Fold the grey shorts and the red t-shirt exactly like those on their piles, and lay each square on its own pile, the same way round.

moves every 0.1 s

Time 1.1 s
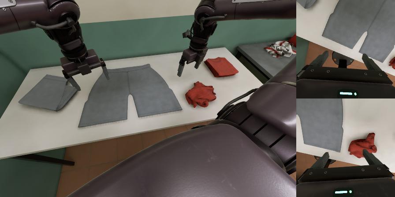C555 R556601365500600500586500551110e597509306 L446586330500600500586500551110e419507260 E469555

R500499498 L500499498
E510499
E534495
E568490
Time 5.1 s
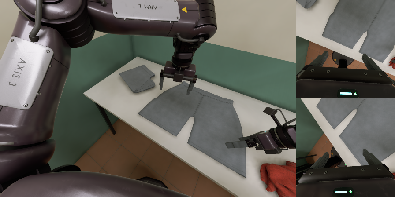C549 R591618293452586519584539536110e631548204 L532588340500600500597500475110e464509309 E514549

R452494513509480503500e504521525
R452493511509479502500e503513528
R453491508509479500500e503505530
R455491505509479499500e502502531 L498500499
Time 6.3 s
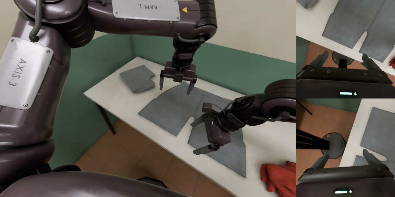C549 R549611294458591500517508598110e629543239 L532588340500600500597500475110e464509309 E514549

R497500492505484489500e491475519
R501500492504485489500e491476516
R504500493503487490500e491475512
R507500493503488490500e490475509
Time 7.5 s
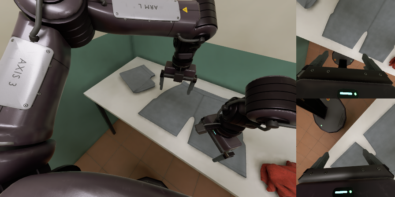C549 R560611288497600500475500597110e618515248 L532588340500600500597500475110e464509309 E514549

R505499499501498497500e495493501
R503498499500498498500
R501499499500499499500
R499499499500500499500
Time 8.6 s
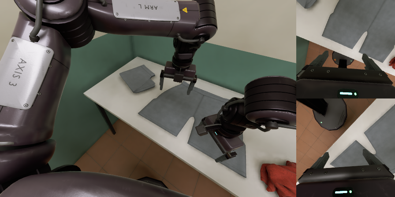C549 R561610288500600500473500596110e617513248 L532588340500600500597500475110e464509309 E514549

hold
hold
hold
B502503495
B505510486
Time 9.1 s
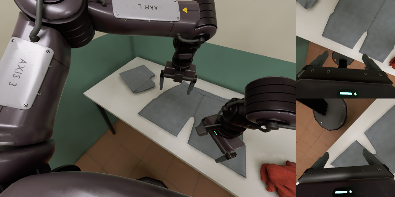C549 R561610288500600500473500596110e617513248 L532588340500600500597500475110e464509309 E514549

R498499500 B510519475
B515526465
B519533456
B522539448
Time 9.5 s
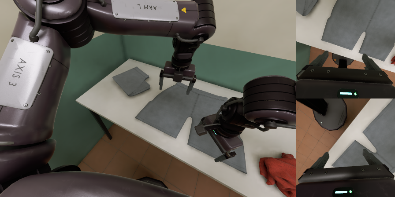C549 R561610288500600500473500596110e616513249 L532588340500600500597500475110e464509310 E514549

B525543440
B529547433
B531551429
B533554425
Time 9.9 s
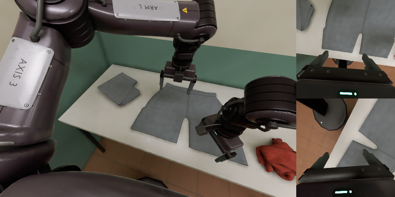C549 R561610288500600500473500596110e615513248 L532588340500600500597500475110e465509313 E514549

B534555423
B534556421
B534555422
B533554424
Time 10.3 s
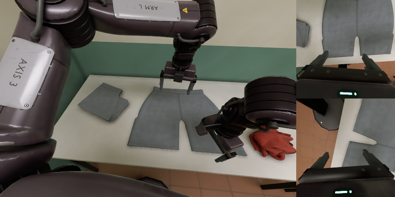C549 R561610288500600500473500596110e617513248 L533588340500600500597500475110e465509309 E514549

B531551428
B529548433
B526544440
B522538447
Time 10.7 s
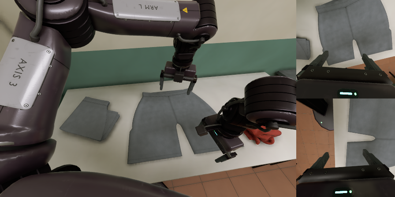C549 R561610288500600500473500596110e616513247 L533588340500600500597500475110e465509311 E514549

B518532456
B514526465
B510518474
B506510485
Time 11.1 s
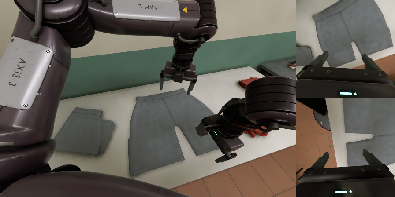C549 R561610287500600500473500596110e618513247 L533588339500600500597500475110e465509308 E514549

hold
hold
hold
hold
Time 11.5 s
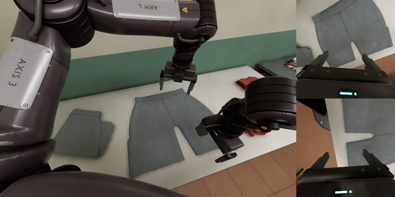C549 R561610288500600500473500596110e617513248 L532588339500600500597500475110e464509309 E514549

hold
hold
hold
hold
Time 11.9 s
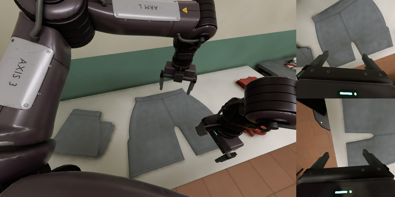C549 R561610288500600500473500596110e617513248 L532588340500600500597500475110e464509309 E514549

hold
R489502498500500500496 L490504505501503500496e495498500
R477506497500500500491 L481509512501506499491e488496500
R469508497 L475513516501508499500e484500503
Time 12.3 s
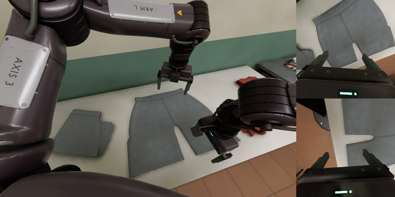C549 R556612288500600500473500596110e614512252 L529590343500600501596500471110e461508309 E514549

R466509496500500500485 L472515518501510499485e483504505
R465510496 L471516519502511499500
R463511495500500500492 L471517520502512499492
R461512495 L470519521502513499500
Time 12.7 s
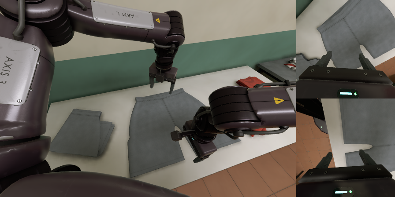C549 R542616286500600499473501596087e604512265 L517597351502600503589500455087e453509311 E514549

R460513495501500500493 L468521522502513499493
R460514494e463506530 L468522522503514498500
R459514494500501500491e461507527 L470522521503515498491e479516508
R460514493e461510525 L471523520503515499500e480523510
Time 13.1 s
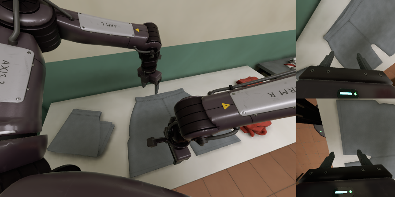C549 R524623284501600500474500597071e587515279 L504607361505600505578499437071e443514313 E514549

R462515494500500501492e462513522 L473524521503516499492e482526509
R464515494 L476524520503516499500e485523508
R465515493501500500492 L479524518503516499492e487522506
R467515492 L482524516503516498500e490523506
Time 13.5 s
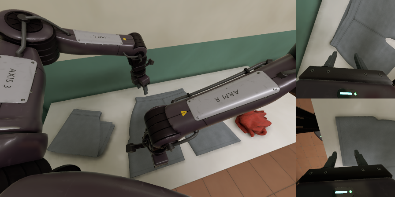C549 R508630281501600500474500597055e570521287 L493618370508599508560501420055e435524316 E514549

R470514492500500501494 L484524514502515498494e492523505
R473513493 L487523513502514499500e498519505
R475514493 L491523512502512499500
R478513493 L493522510501510499500
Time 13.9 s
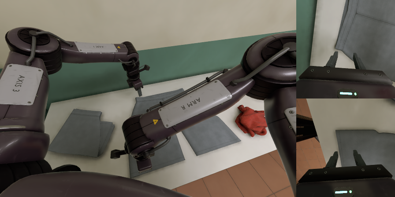C549 R495636278500600500474500597049e556527290 L487629377513599508542502409049e432532318 E514549

R480512493 L493521508500508499500e504521505
R482511493 L494519507500506499500
R485510494500500500497 L495518506500505499497
R492506497e496516503 L498510503
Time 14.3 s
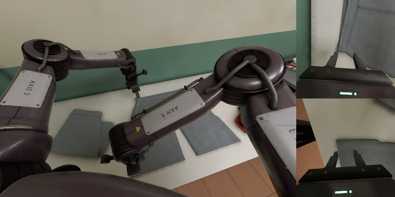C549 R487642276500600500474500597049e547532291 L484639381515599506532501405049e434539320 E514549

Re506522505
Re512525506
Re510526504
R499501498e507526503 L500501499
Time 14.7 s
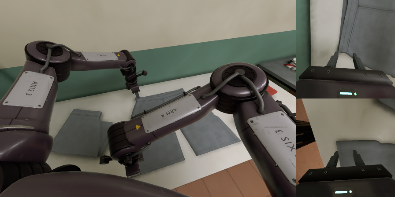C549 R487642276500600500474500597046e550542293 L484639381515599506531501405046e433540320 E514549

R494504497 L499507501500502499500
R491507496 L498512503500504499500
R491508496 L498513502500504499500
R493505497 L499509501500503499500
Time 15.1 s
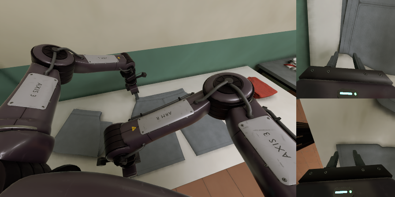C549 R483645275500600500474501597046e548547293 L484644382517598505527500404046e435543320 E514549

L500505499500502500500
hold
R501500499
hold
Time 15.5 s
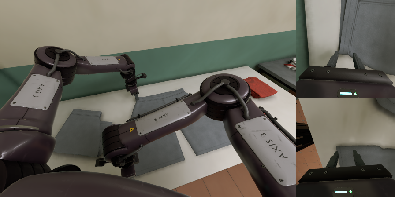C549 R482645275500600500474500597046e547548293 L483646383517598505526500403046e435544320 E514549

hold
hold
R502499498 L501498498
hold
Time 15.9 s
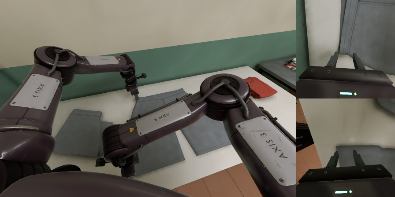C549 R483645275500600500474500597046e547548293 L484645382517598505526500403046e435544320 E514549

L501498498
R501500499
hold
hold
R501503498 L501503497500500501500
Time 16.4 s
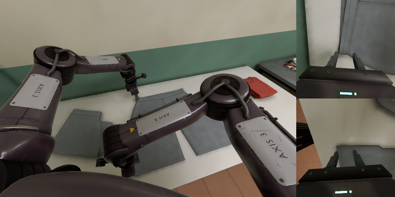C549 R483646275500600500474500597046e547548293 L484645382517598505526500403046e435544320 E514549

R503508497 L502508495499500502500
R503512497501500500500 L503513494499500502500
R503515497 L504515495500500503500
R503515497 L503515495500500503500
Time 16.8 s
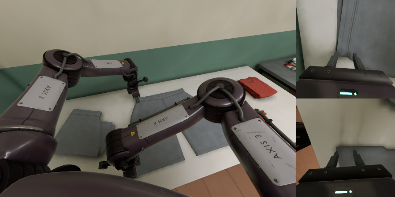C549 R484652274500600500474500597046e547550293 L485652381513599504525500403046e438546321 E514549

R502514497e503514500 L502513497499500502500
R501512498e505516500 L501512498
R501510499500501500500e503514499 L501509498e505512501
R501508499e502510499 L500507498e503511501
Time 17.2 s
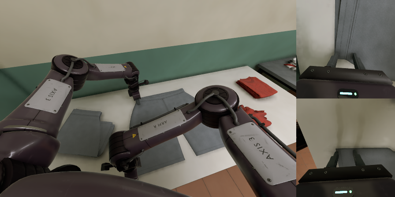C549 R484657273500600500475500597046e547556293 L485657380512599503526499403046e441550321 E514549

R500505499500500500497 L500504498500500500497e503511500
R500503499500500500496 L500502498500500501496
R501503499500500500509 L500502498500500501509
L500502498
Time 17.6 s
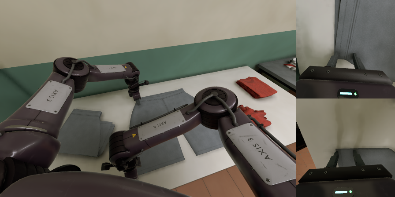C549 R484657274501600500474500597046e547558293 L485657381511599503526500403042e441553322 E514549

hold
L500502498
hold
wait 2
R501503499501500500493 L500502498500500500493
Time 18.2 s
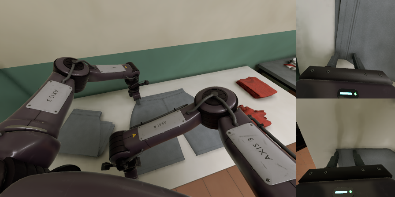C549 R484657274501600500474500597045e547558293 L485657381511599503526500403045e441553322 E514549

hold
hold
R501503499500500501504 L500502498499500500504
hold
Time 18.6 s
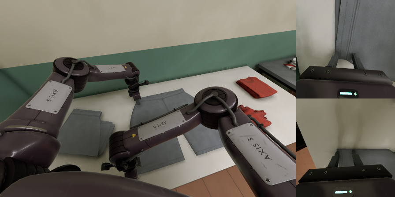C549 R484657274500600500474500597038e547558293 L485657381511599503526500403038e441553322 E514549

hold
R501503499501500500491 L500502498500500500492
hold
hold
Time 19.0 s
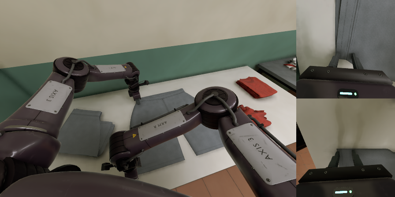C549 R484657274500600501474500597039e547558293 L485657381511599504526501403034e441553322 E514549

R501503499500500500500
hold
hold
R501503500501500500492 L500502497499500500492
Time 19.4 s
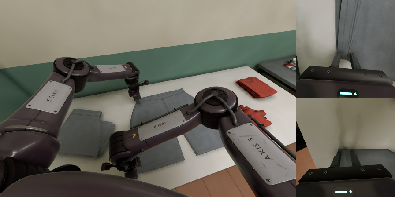C549 R484657274500600500474500597030e547558293 L485657381511599504526501403030e441553322 E514549

hold
L500502497500500500497
hold
hold
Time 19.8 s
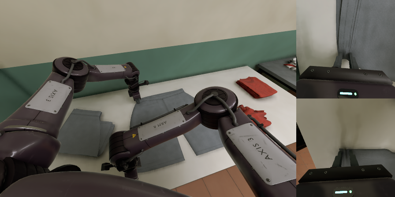C549 R484657274500600500474500597023e547558293 L485657381511599504526501403020e441552322 E514549

R501503499500500500492 L500502498499500500494
hold
R501503499500500500497
hold
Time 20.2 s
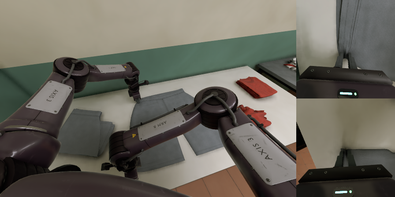C549 R484657274501600500474500597013e547558293 L485657381512599503526500403015e441553322 E514549

R501503499500500500494 L500502498500500500493
R501503499501500501494 L500502498500500500493
hold
R501503499500500500500
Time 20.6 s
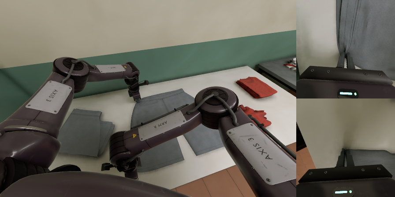C549 R484657274500600501474499597006e547558293 L485657381512599503526500403006e441553322 E514549

hold
hold
hold
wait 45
R501496500500500501500 L500499498500500501500
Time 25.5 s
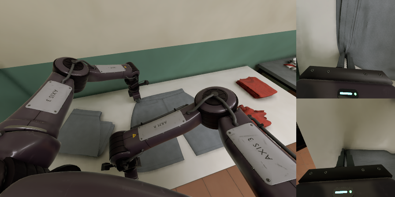C549 R484657274500600500474500597006e547558293 L485657381512599503526500403006e441553322 E514549

R502489500500500503500 L500495498501500503500
R503482499499500504500 L501491499501500504495
R503477499499500504500 L502487499502500504500
R505475500499500504500 L503485499502500504500
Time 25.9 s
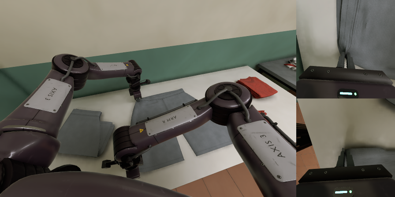C549 R485649274495600499474499597006e553554293 L485653380506600505526503403004e442550322 E514549

R506474500499500505500 L503485499502500505500
R507473501498500505500 L503485500502500506500
R509472501498500505500 L504485500502499506500
R511471502498500507500 L504484500503499506500
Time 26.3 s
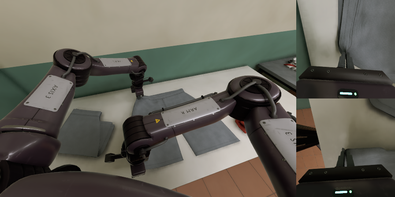C549 R488637275487599497474499597006e564549293 L487647381498600508526508404003e445546322 E514549

R512472502498500508500 L504484500504499507500
R514473503498500509500e544489491 L506484500505499507500
R516474503497500509500e545491487 L507485499504499507500
R518475504497500509500 L507486499504499507500e520494499
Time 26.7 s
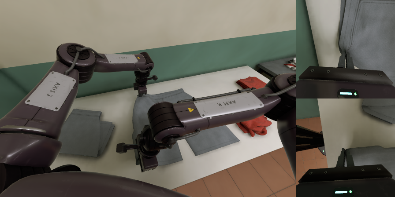C549 R495625277473596493474500597006e582544290 L489640381488598514526517405003e450542322 E514549

R518477504498500509500 L506487500504499507500
R518479504498500508500 L507488500504499506500
R518483503498500507500 L507490500503499505500
R515484504498500506500 L505491500503500504500
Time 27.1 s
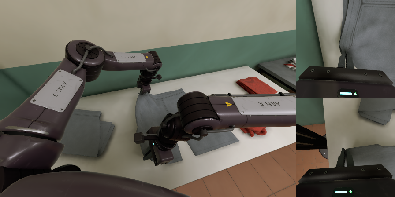C549 R502617279462592491475499597006e600544281 L492636382479596518525523406003e457540321 E514549

R512488502498500504500 L503493500503500504500
R506493501499500502500 L501496499
hold
hold
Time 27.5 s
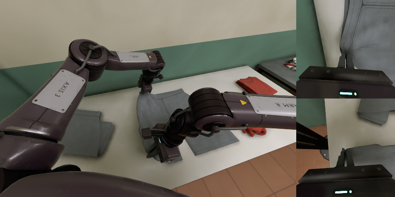C549 R505614280459591490475500597006e605544276 L493635382476595520525526407003e459540321 E514549

R499500499
hold
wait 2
L499500498
hold
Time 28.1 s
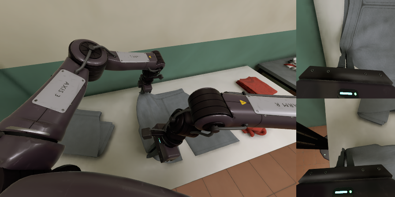C549 R505614280459591490475500597006e605544277 L492635382476595520525526407003e459540321 E514549

hold
hold
hold
hold
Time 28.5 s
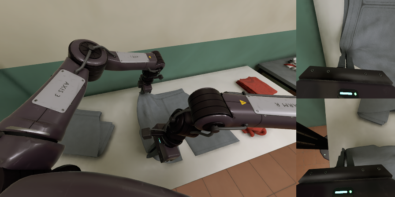C549 R505614280459591490475500597006e606544277 L492635382476595520525526407003e459540321 E514549

hold
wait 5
R505495500499500503500 L503496500501499501500
R510490502499500506500 L507492500
R515486503498500508500 L510489500501500502500
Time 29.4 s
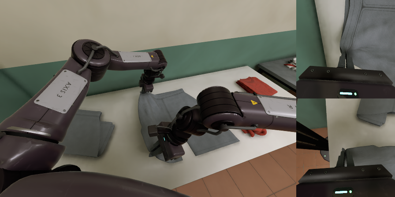C549 R508612281454588488475500597006e610545272 L495633382475595520525526407003e462540320 E514549

R517484503498500509500 L512487501502500503500
R518482504497500510500 L513486501502499504500
R519481505497500511500 L513486501502499504500
R520481505497500512500 L513486502502499503500
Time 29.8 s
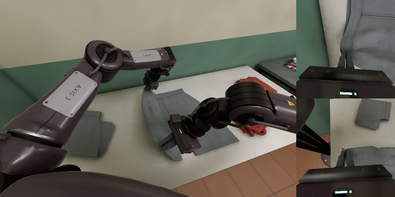C549 R516604284441579485475500597006e621547259 L500627384470593522524530408003e470539318 E514549

R519481505497500512500 L513486502502499503500
R518482505497500511500 L512486501502499503500
R516483504497500510500 L510487501502499503500
R513485503498500508500 L508489501502499503500
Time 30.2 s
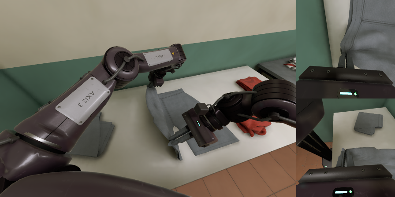C549 R524596286429568482475499597006e628548245 L506622385466591524525533409003e481542314 E514549

R509489503498500506500 L506491500
R504494501 L502495498
L498498498
R498499499
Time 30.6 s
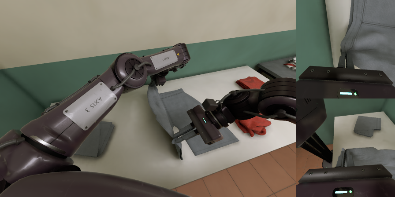C549 R526594287426565481475500597006e629549242 L508620386465590524524534409003e487544311 E514549

hold
hold
hold
L497499496
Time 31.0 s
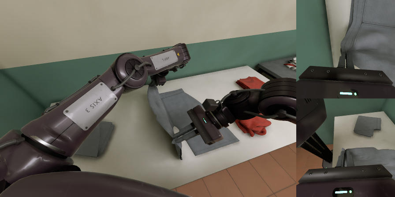C549 R526594287426565481475500597006e629549242 L508620385465590524524534409003e487544311 E514549

R498500499 L495499496
hold
L496499497
R498499499
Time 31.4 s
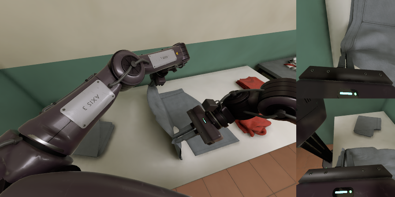C549 R526594287426565481475500597006e629549242 L507620385465590524524534409003e485543312 E514549

hold
hold
B502497500
B507487500
B515474500
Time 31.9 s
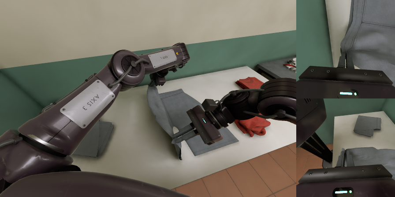C549 R526594287426565481475500597006e631549242 L508620385465590524525534409003e487543313 E514549

R504500500500500501500 B522462500
B526454500
R505500500 B528450500
B528451500
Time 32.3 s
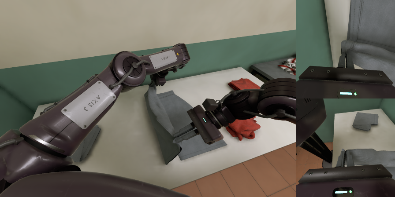C549 R526595287426564481475500597006e629549242 L507621385464590524524534409003e486543312 E514549

B525456500
B520465500
B514476500
B507490500
